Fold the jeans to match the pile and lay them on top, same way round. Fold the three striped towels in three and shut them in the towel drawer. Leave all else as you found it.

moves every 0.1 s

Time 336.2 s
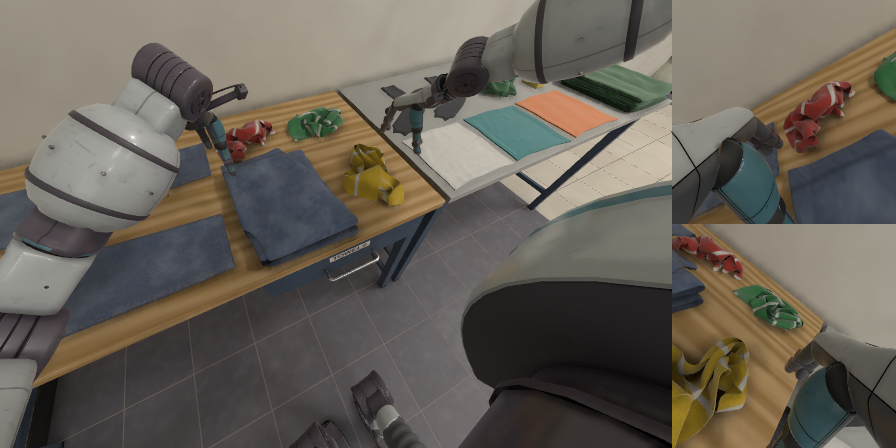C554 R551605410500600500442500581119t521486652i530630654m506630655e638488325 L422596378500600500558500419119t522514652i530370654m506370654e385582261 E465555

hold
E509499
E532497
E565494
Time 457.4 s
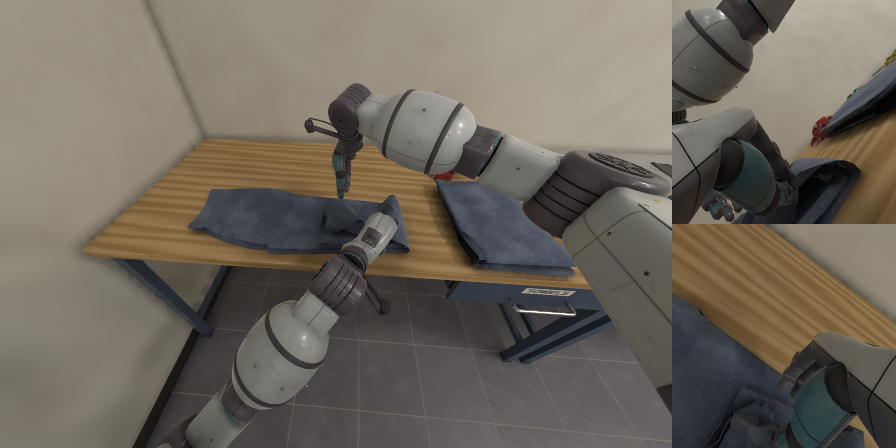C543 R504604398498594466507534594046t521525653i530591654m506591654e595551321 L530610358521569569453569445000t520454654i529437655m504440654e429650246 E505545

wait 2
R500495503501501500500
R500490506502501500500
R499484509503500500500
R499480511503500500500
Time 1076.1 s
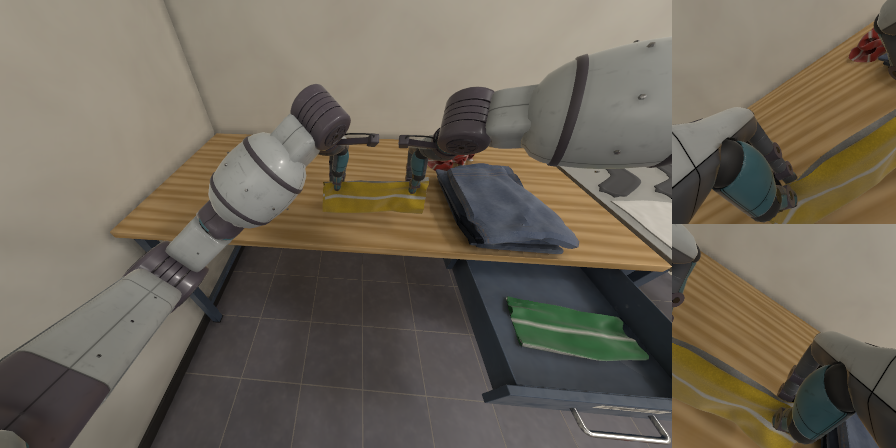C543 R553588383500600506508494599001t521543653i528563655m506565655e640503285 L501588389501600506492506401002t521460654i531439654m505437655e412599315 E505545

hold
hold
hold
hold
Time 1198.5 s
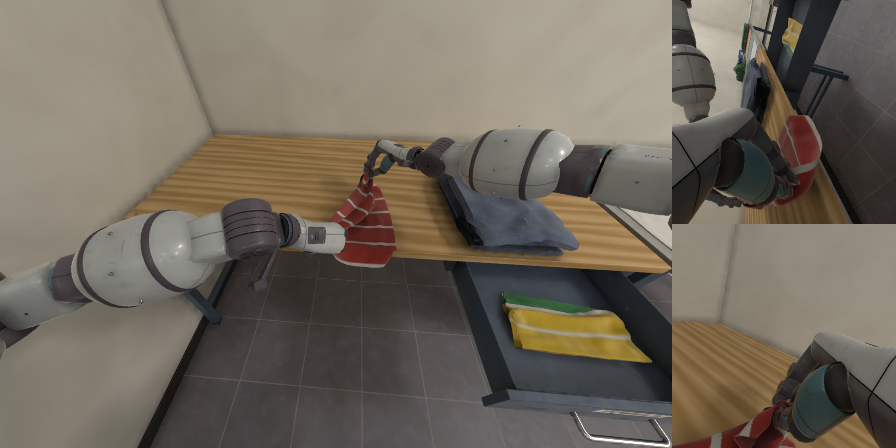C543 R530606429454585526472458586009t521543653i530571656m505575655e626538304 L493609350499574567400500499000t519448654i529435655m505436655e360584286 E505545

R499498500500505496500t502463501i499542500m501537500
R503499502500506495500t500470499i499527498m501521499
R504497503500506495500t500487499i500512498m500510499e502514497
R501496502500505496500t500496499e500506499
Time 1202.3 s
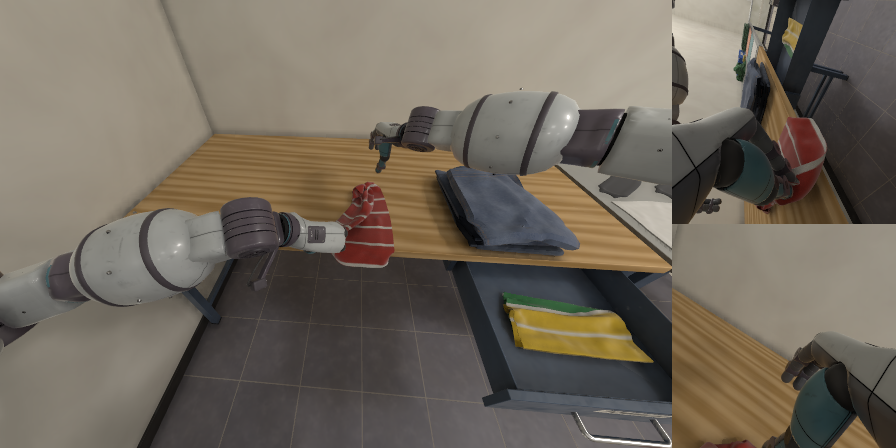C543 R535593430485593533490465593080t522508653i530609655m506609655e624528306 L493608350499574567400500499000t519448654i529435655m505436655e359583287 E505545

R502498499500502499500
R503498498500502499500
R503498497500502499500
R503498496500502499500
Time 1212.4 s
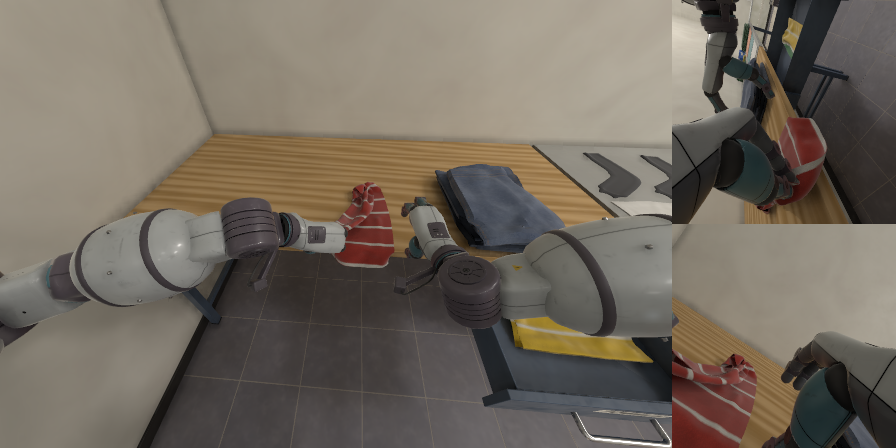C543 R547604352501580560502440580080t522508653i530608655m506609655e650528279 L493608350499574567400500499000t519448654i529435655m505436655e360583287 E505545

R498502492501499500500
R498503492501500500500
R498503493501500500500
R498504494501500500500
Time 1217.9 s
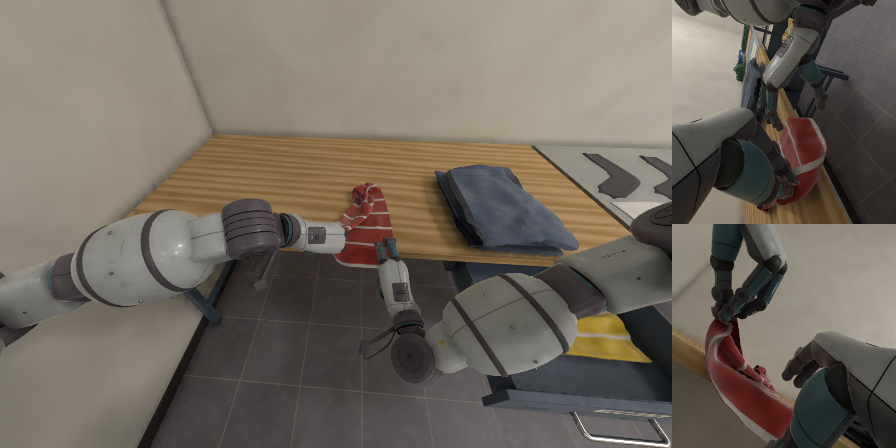C543 R531629344496557582498418557089t521503653i530613655m506613655e627555301 L493609350499574567400500499000t519448654i529435655m505436655e360583287 E505545

R499502501
R499502501501499500500
R499501502
R499501502
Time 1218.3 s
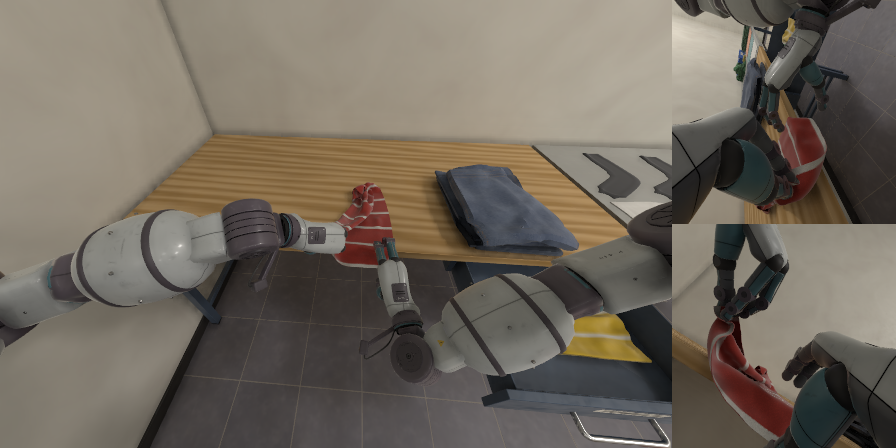C543 R531629345496557582497418557089t521503653i530613655m506613655e626556302 L493609350499574567400500499000t519448654i529435655m505436655e360583287 E505545

R499502501e496498504
R499502501
R499501502
R499502502501499500500
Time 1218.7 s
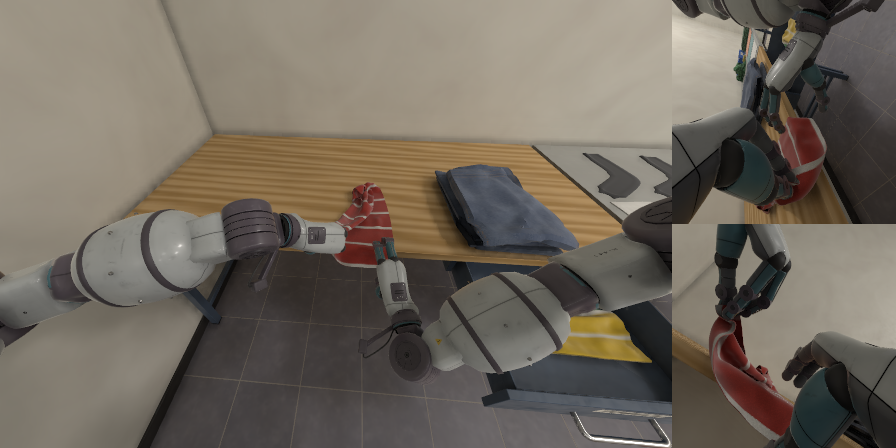C543 R531630346496557582497418557089t521503653i530613655m506613655e625555303 L493609350499574567400500499000t519448654i529435655m505436655e360583287 E505545

hold
R499502501
R499501502
R499501502
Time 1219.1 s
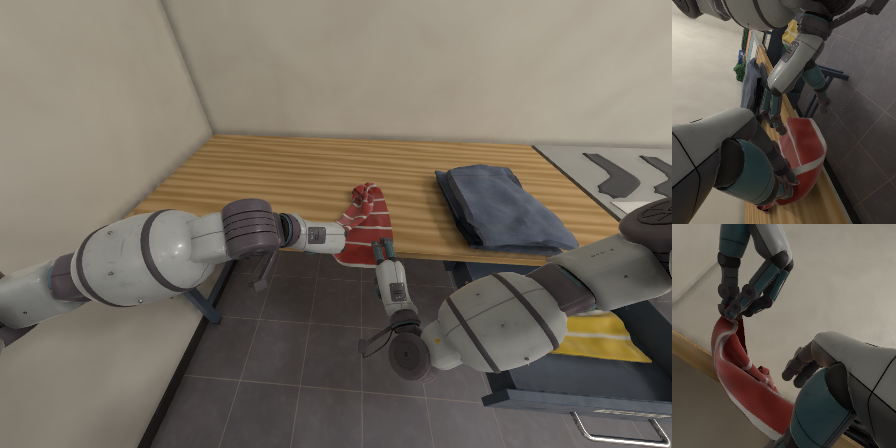C543 R530631346495556583497417556089t521503653i530613655m506613655e625556303 L493609350499574567400500499000t519448654i529435655m505436655e360583287 E505545

R500501502500499500500
R500502502501499500500
hold
R499501501
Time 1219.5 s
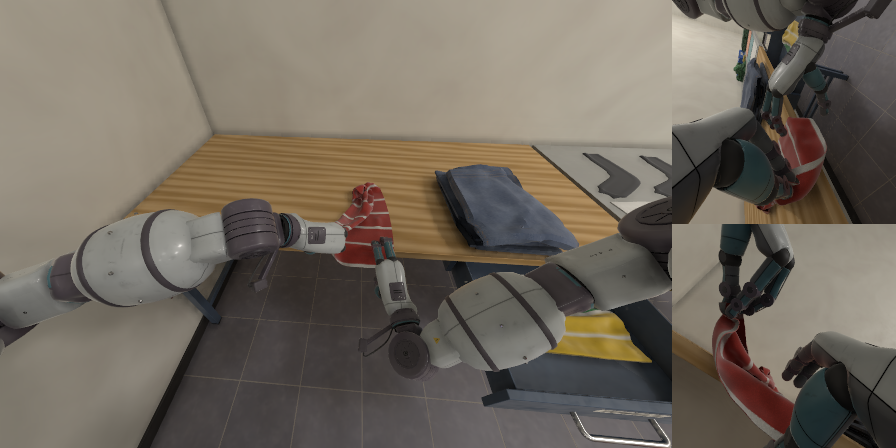C543 R530631347494555583496417555089t521503653i530613655m506613655e625556303 L493609350499574567400500499000t519448654i529435655m505436655e359583287 E505545

R499501502
R499501502500499500500
R499501502e496498503
R500501502501499500500
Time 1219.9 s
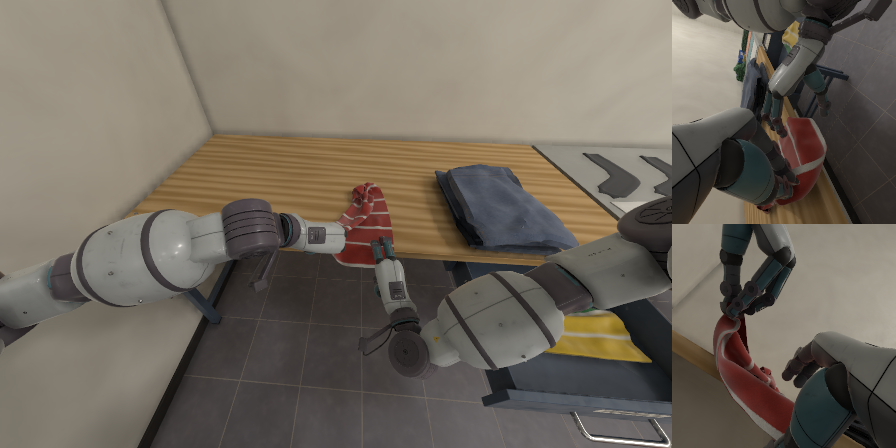C543 R529632348494555583496416555089t521503653i530613655m506613655e624556304 L493609350499574567400500499000t519448654i529435655m505436655e359583287 E505545

R500502502
R500501502
R499501501
R499501501
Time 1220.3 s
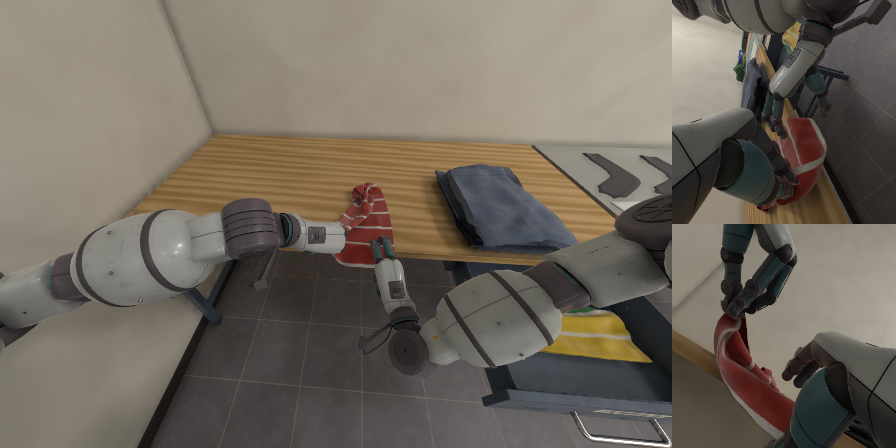C543 R529632348493554584496416554089t521503653i530613655m506613655e623555304 L493608350499574567400500499000t519448654i529435655m505436655e360583287 E505545

R500501502
R500501502
R500501502
R500501502
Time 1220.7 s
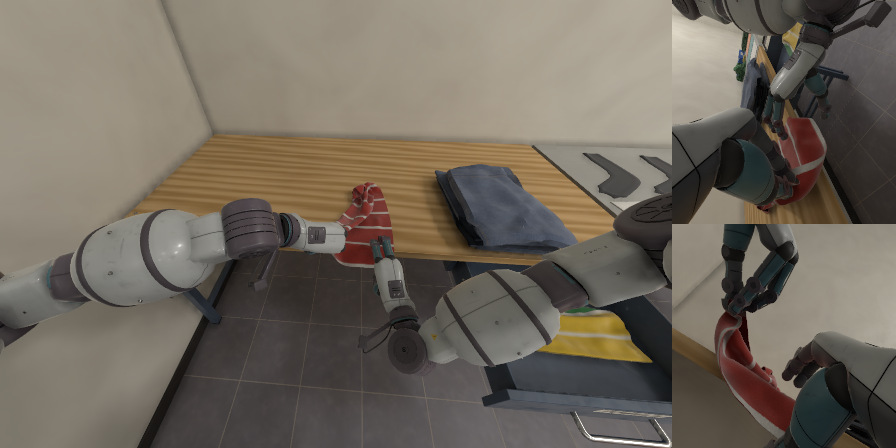C543 R529632349493554584495416554089t521503653i530613655m506613655e623556304 L493608350499574567400500499000t519448654i529435655m505436655e360583287 E505545

R500501502501500500500
R499501502
R499501502
R500501503500499500500
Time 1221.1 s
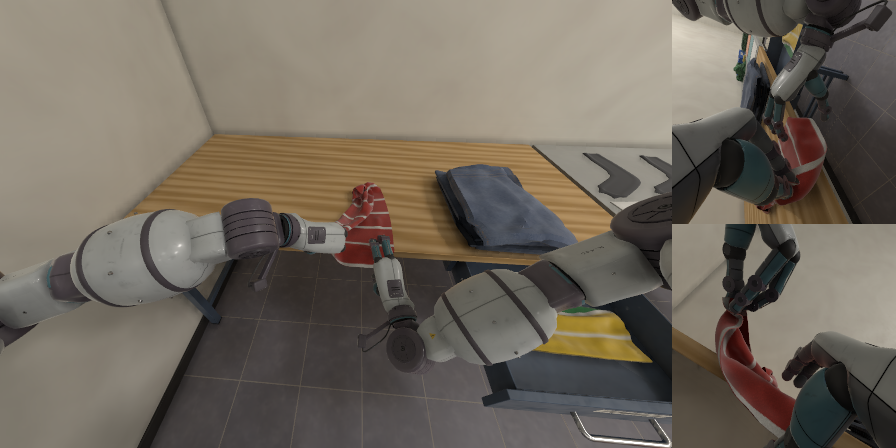C543 R529633350493554584495416553089t521503653i530613655m506613655e623556304 L493608350499574567400500499000t519448654i529435655m505436655e360583287 E505545

hold
R500501502
R500501502
R500501503
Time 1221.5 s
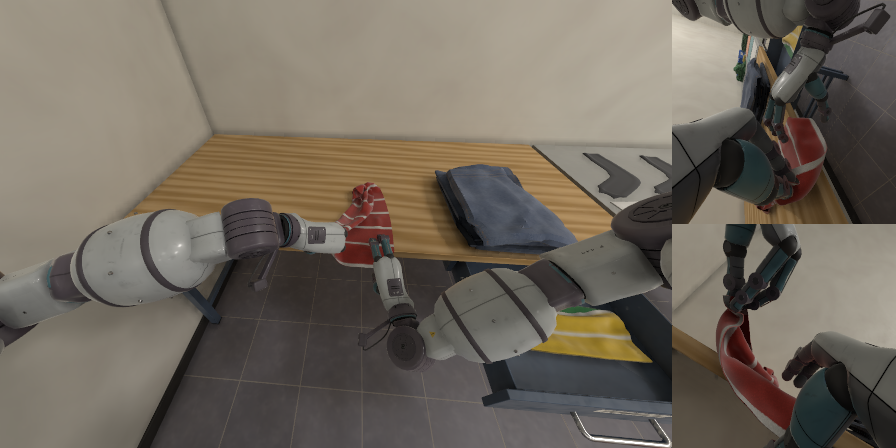C543 R529633351492554584495416553089t521503653i530613655m506613655e623556304 L493608350499574567400500499000t519448654i529435655m505436655e360583287 E505545

hold
R500500501
hold
hold
R499500501
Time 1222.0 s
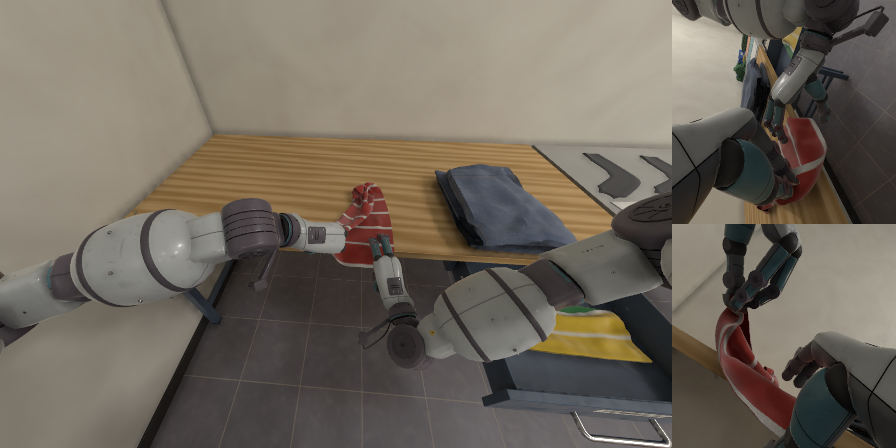C543 R529633352492554584495416553089t521503653i530613655m506613655e623556304 L493608350499574567400500499000t519448654i529435655m505436655e360583287 E505545

R499501502
R500501502
R500501502
R500500502501500500500
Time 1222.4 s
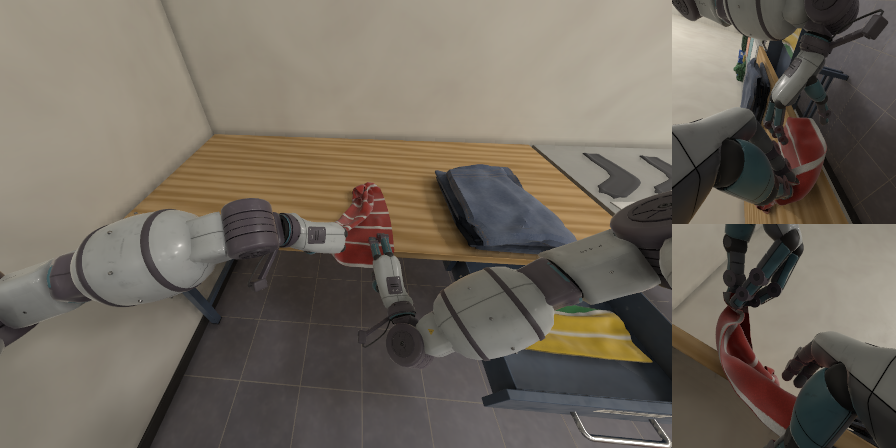C543 R529634353492554584495416553089t521503653i530613655m506613655e623556305 L493608350499574567400500499000t519448654i529435655m505436655e360583287 E505545

R499500502
R500501503
R500501503
R500500502500499500500
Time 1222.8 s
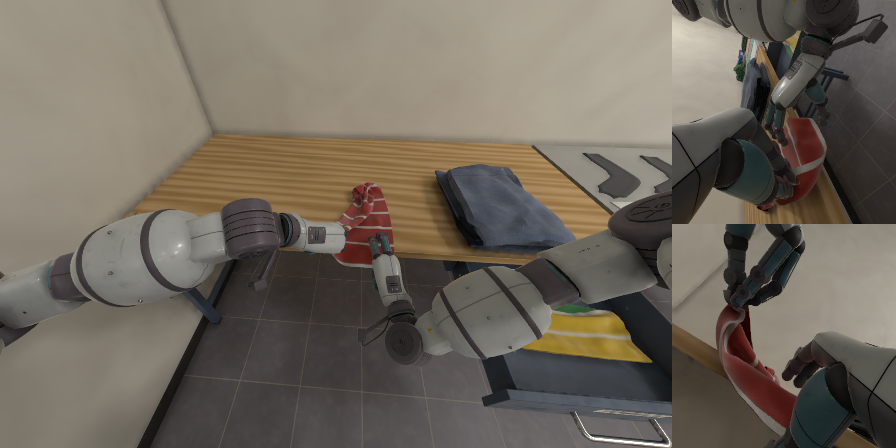C543 R529634354492553584495415553089t521503653i530613655m506613655e622556305 L493608350499574567400500499000t519448654i529435655m505436655e360583287 E505545

R500500502
R500500503
hold
R499500502
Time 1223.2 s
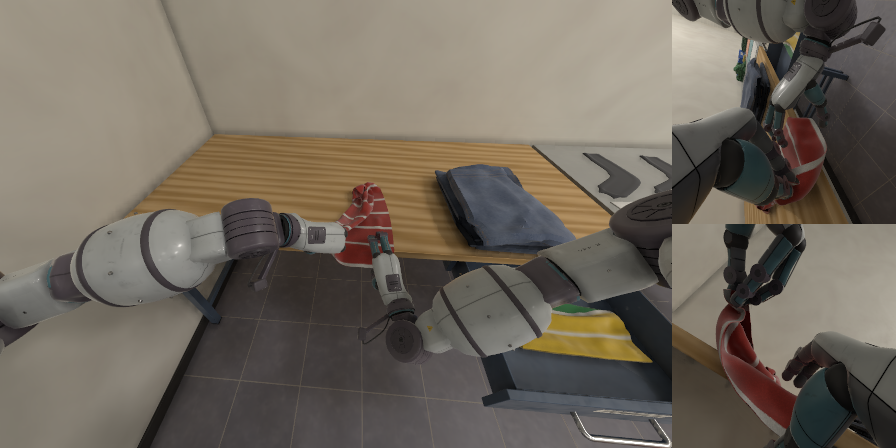C543 R529634355492553584495415553089t521503653i530613655m506613655e622556305 L493608350499574567400500499000t519448654i529435655m505436655e360583287 E505545

R500500502
R500500503
R500499503
R500499503
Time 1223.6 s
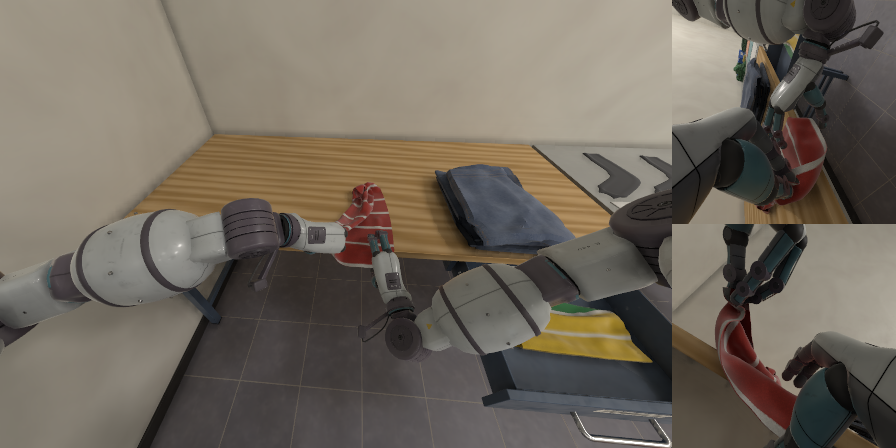C543 R528634356492553584495415553089t521503653i530613655m506613655e622555305 L493608350499574567400500499000t519448654i529435655m505436655e360583287 E505545

R500500503
R500500503
R499500503e497497503
R500500503
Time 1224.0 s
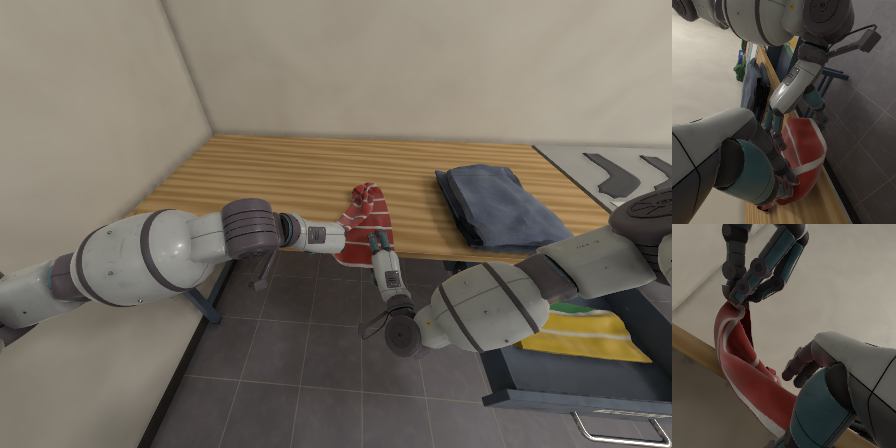C543 R528634357491553584495415553089t521503653i530613655m506613655e622555305 L493608350499574567400500499000t519448654i529435655m505436655e359583287 E505545

R500500503
R500500503
R500500503
R500500503
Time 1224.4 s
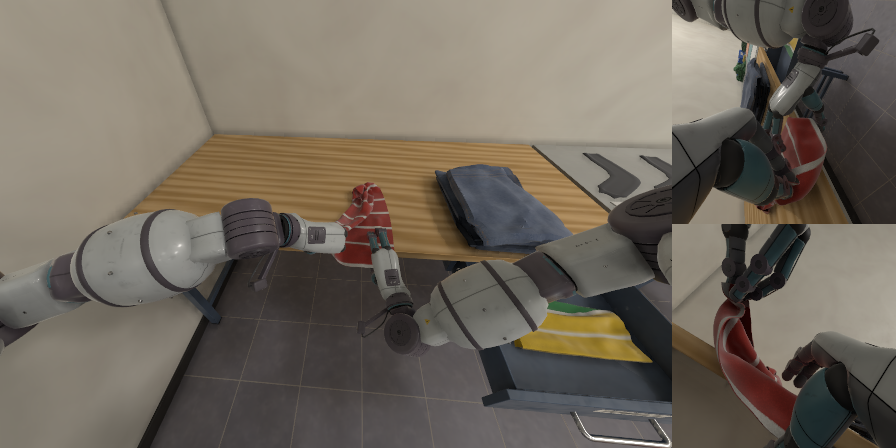C543 R528634358492553584494415553089t521503653i530613655m506613655e621554306 L493608350499574567400500499000t519448654i529435655m505436655e360583287 E505545

R500500503
R500500503
R500500503
R500500503
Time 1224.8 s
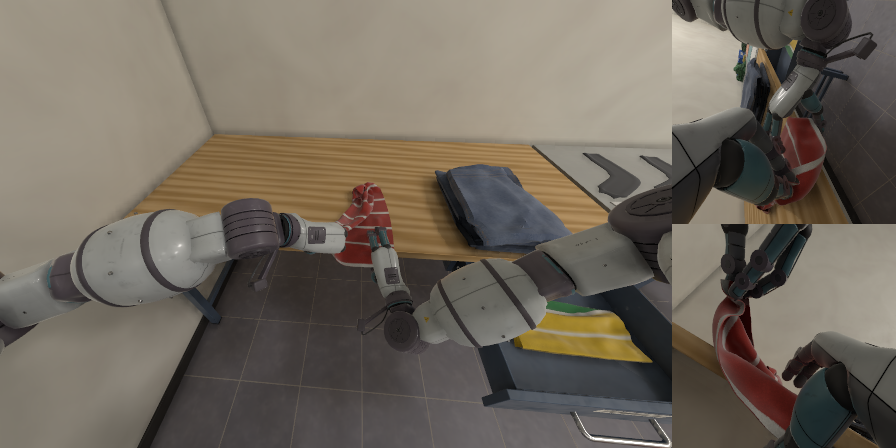C543 R528634360492553584494415553089t521503653i530613655m506613655e621554306 L493608350499574567400500499000t519448654i529435655m505436655e360583287 E505545

R500500503
R500500502
R500499502
R501500503
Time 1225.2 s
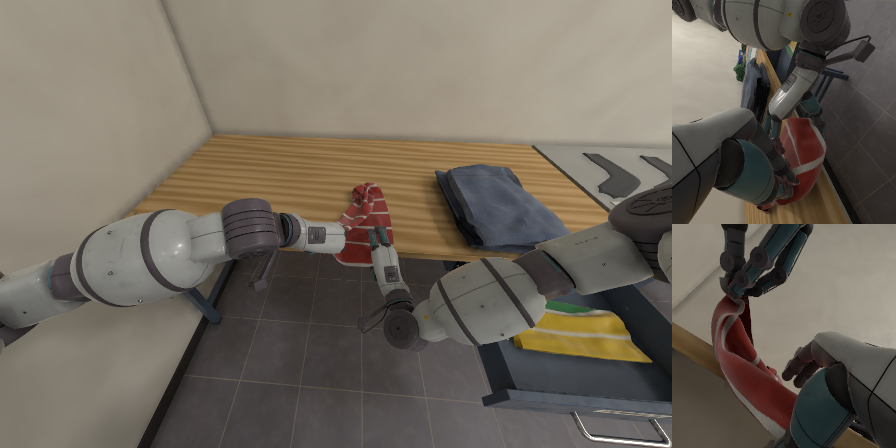C543 R528634361492553584495415553089t521503653i530613655m506613655e621554306 L493608350499574567400500499000t519448654i529435655m505436655e360583287 E505545

R501500503
hold
R500500502
R501500502
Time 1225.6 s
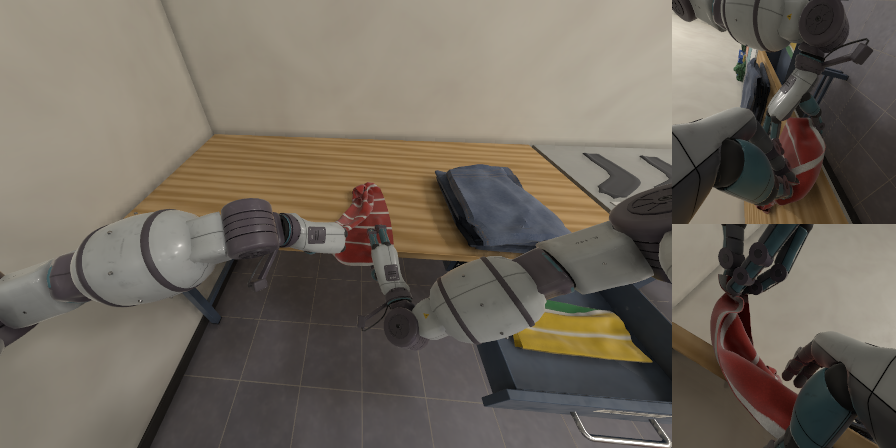C543 R529634362492553584495415553089t521503653i530613655m506613655e621554306 L493608350499574567400500499000t519448654i529435655m505436655e360583287 E505545

R501500502
hold
R500500501
R500500501
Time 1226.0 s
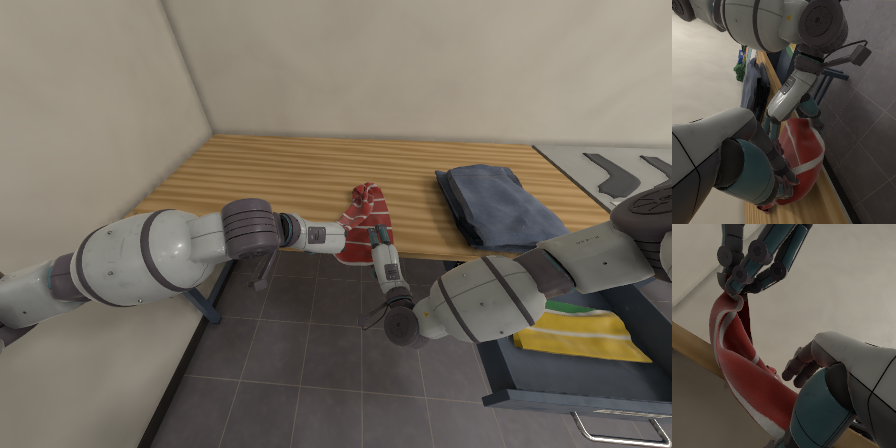C543 R529634362492553584495415553089t521503653i530613655m506613655e621554306 L493608350499574567400500499000t519448654i529435655m505436655e360583287 E505545

R501500501
R501500501
hold
hold
R501499500
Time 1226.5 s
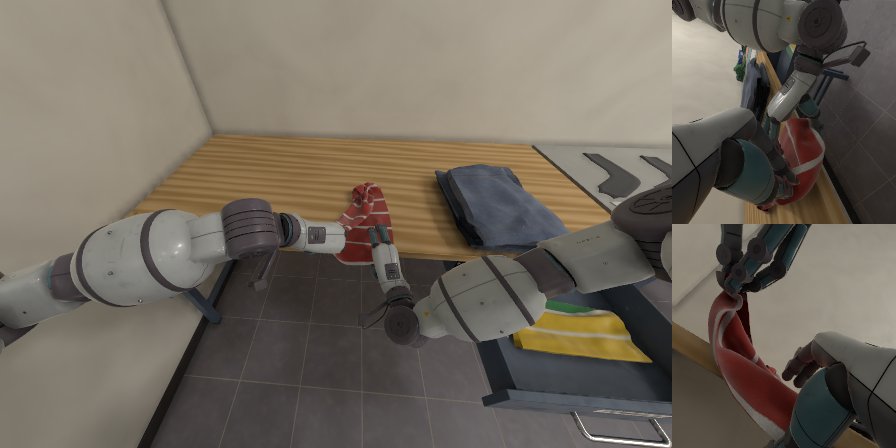C543 R529634363492553584495415553089t521503653i530613655m506613655e622553306 L493608350499574567400500499000t519448654i529435655m505436655e360583287 E505545

R501499500500501500500
R501499500
hold
hold
R501499500
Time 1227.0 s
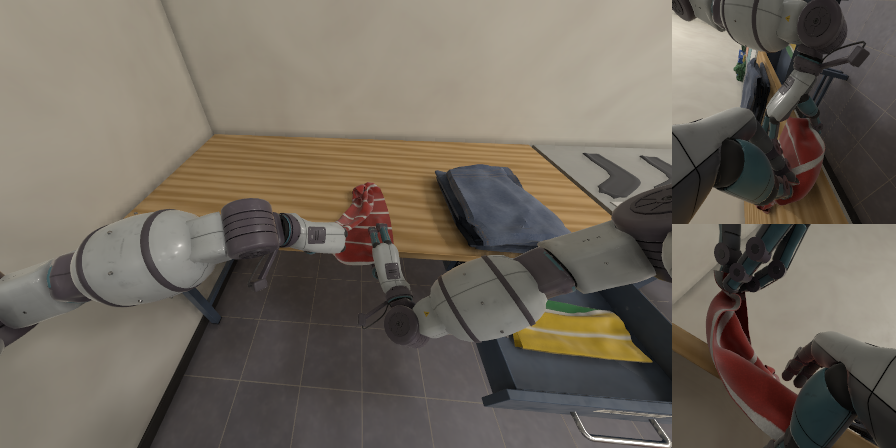C543 R530633363492553584495415553089t521503653i530613655m506613655e622553306 L493608350499574567400500499000t519448654i529435655m505436655e360583287 E505545

hold
R501498500
R501498500
R501498500500501500500
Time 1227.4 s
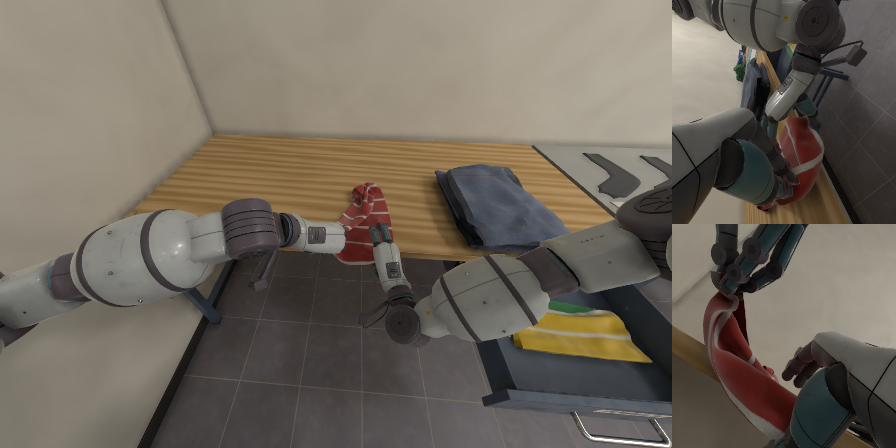C543 R530633363492553584495415553089t521503653i530613655m506613655e622553305 L493608350499574567400500499000t519448654i529435655m505436655e360583287 E505545

R501498500
R501498500
R501497500
R501497499
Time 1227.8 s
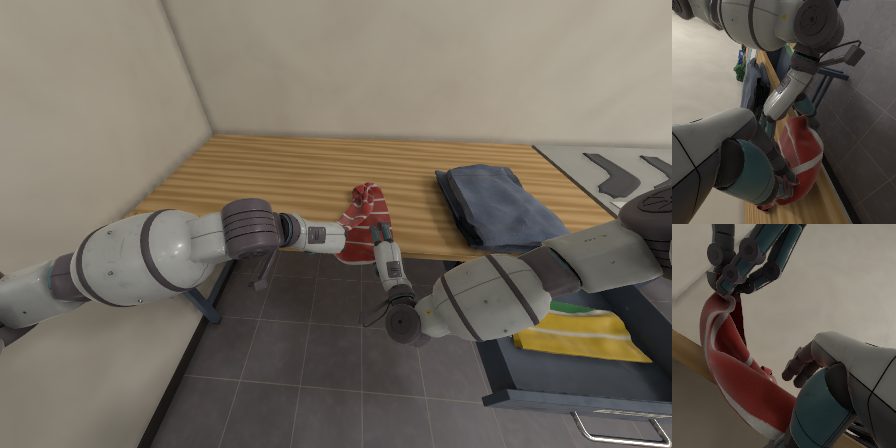C543 R531632363493553585495415553089t521503653i530613655m506613655e623552305 L493608350499574567400500499000t519448654i529435655m505436655e360583287 E505545

R501497499500501500500
R501498500
R501498500
R501497500
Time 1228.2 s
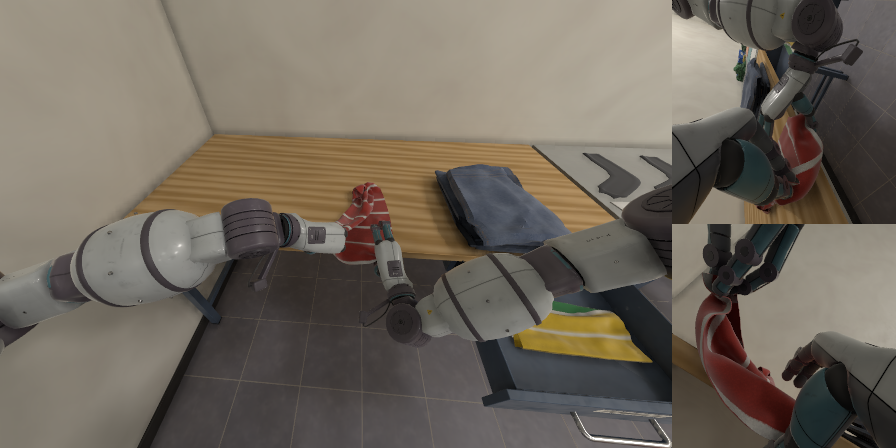C543 R531630363494553585496415553089t521503653i530613655m506613655e623552305 L493608350499574567400500499000t519448654i529435655m505436655e360583287 E505545

R501497500
R501497500
R501498500500501500500
R501498500
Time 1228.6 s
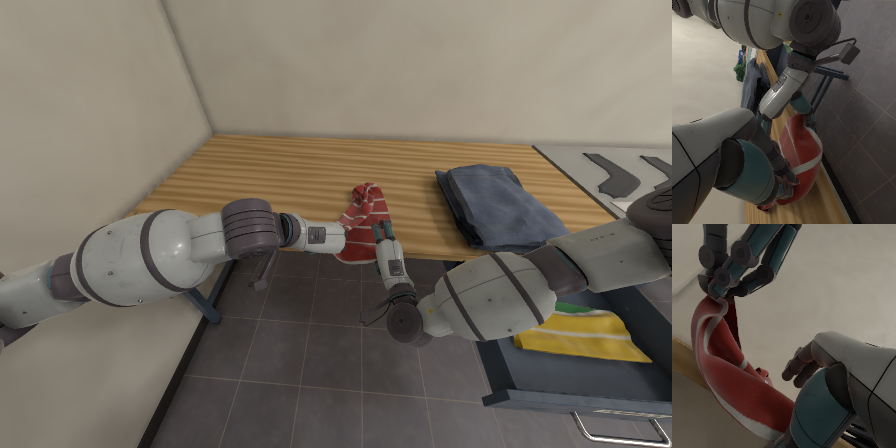C543 R531629362494553585496415553089t521503653i530613655m506613655e624551304 L493608350499574567400500499000t519448654i529435655m505436655e360583287 E505545

R501498500
R502498500
R502498500
R501498500500501500500e498497502
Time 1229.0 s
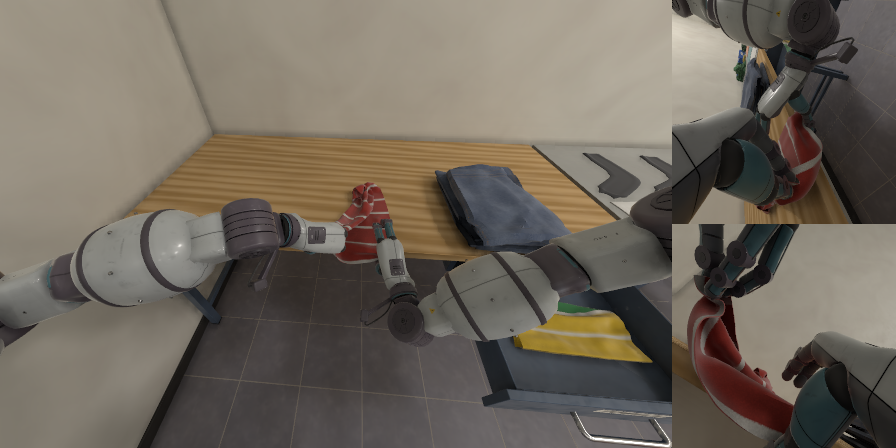C543 R532629362495553585496415553089t521503653i530613655m506613655e625551304 L493608350499574567400500499000t519448654i529435655m505436655e359583287 E505545

R501498499
hold
R501499499500501500500
R502498500
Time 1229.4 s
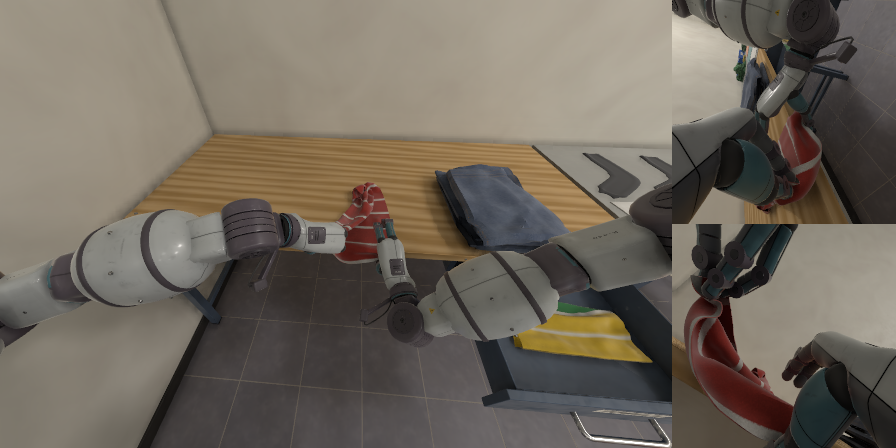C543 R533628362496553585497415553089t521503653i530613655m506613655e624550304 L493609350499574567400500499000t519448654i529435655m505436655e360583287 E505545

R502498499
R502499499500501500500
R501499499
R501499499
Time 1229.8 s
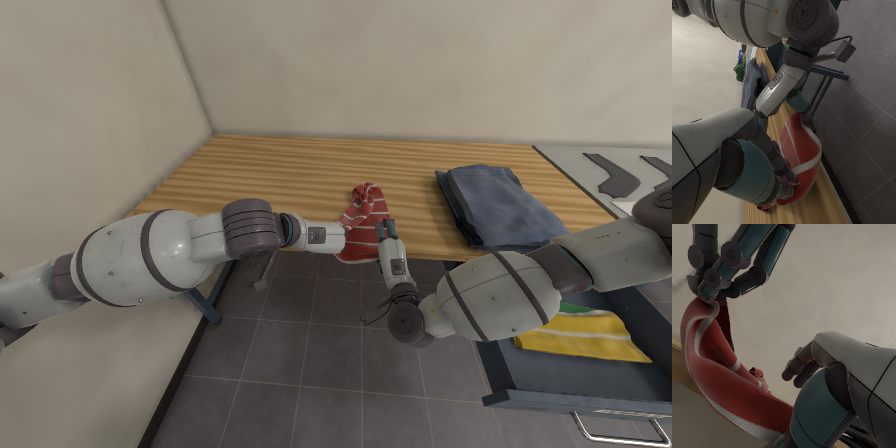C543 R533628362497553585498415553089t521503653i530613655m506613655e625550304 L493609350499574567400500499000t519448654i529435655m505436655e360583287 E505545

R501498499500501500500
R502499499
R502499499
R502499499
